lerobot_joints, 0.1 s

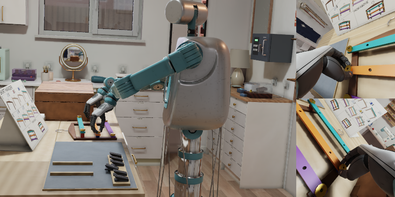R joints 42 36 -40 74 59 -54 -18, 564 -253 48, 0 0 -100, 82 57 0, 17, tips 15 30 124, 24 62 125, 7 63 125. L joints 64 4 -91 78 33 -106 129, 465 49 49, 0 1 -100, -58 -81 -1, 17, tips 15 -30 124, 24 -62 125, 7 -63 125. Torso joints 410. Base. Camera 45 2000 530, 9 -98 -15, -99 -10 5
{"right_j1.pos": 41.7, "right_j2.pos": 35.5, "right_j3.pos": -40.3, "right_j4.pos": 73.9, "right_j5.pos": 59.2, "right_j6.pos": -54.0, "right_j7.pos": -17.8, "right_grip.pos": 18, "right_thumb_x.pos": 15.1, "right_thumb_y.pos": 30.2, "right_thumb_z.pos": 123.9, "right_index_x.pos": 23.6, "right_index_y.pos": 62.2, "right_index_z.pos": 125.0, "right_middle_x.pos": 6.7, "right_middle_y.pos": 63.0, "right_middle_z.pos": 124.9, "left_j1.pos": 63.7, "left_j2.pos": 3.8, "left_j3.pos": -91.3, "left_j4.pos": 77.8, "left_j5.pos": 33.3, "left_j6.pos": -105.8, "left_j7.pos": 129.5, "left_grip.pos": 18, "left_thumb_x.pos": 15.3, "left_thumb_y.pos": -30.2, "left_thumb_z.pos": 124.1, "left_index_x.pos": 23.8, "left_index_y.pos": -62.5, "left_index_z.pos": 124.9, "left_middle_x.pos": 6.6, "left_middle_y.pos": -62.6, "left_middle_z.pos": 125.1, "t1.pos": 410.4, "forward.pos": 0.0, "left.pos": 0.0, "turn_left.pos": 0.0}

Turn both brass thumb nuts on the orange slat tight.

{"right_j1.pos": 40.3, "right_j2.pos": 35.6, "right_j3.pos": -40.0, "right_j4.pos": 76.8, "right_j5.pos": 52.8, "right_j6.pos": -53.8, "right_j7.pos": -8.0, "right_grip.pos": 3, "right_thumb_x.pos": 16.1, "right_thumb_y.pos": 41.8, "right_thumb_z.pos": 120.6, "right_index_x.pos": 22.9, "right_index_y.pos": 57.4, "right_index_z.pos": 123.6, "right_middle_x.pos": 6.6, "right_middle_y.pos": 57.8, "right_middle_z.pos": 123.4, "left_j1.pos": 65.1, "left_j2.pos": 5.7, "left_j3.pos": -93.8, "left_j4.pos": 81.4, "left_j5.pos": 33.3, "left_j6.pos": -103.1, "left_j7.pos": 126.8, "left_grip.pos": 2, "left_thumb_x.pos": 16.3, "left_thumb_y.pos": -45.1, "left_thumb_z.pos": 119.1, "left_index_x.pos": 22.6, "left_index_y.pos": -56.3, "left_index_z.pos": 123.1, "left_middle_x.pos": 5.6, "left_middle_y.pos": -54.7, "left_middle_z.pos": 122.2, "t1.pos": 410.4, "forward.pos": 0.0, "left.pos": -0.2, "turn_left.pos": 0.0}
